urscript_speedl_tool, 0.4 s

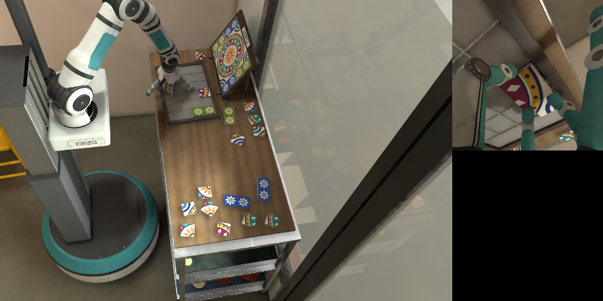R -139 1493 1324, -5 98 17, -23 -17 96, 54, tips 0 -35 147, 101 -33 139, 21 28 147, -20 29 146, -105 -34 136. Base. Camera 1539, 7 83 55, 100 -9 0

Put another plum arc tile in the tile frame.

speedl(in_tool([0.001, -0.003, 0.007, 0.00, 0.00, 0.00]), a=5)
rq_move(162)
set_thumb([0.000, -0.007, 0.000])
set_index([0.000, 0.000, 0.000])
set_middle([0.002, 0.005, 0.000])
set_ring([-0.003, 0.007, 0.001])
set_little([0.000, 0.000, 0.000])
set_base([0.000, 0.000, 0.000])
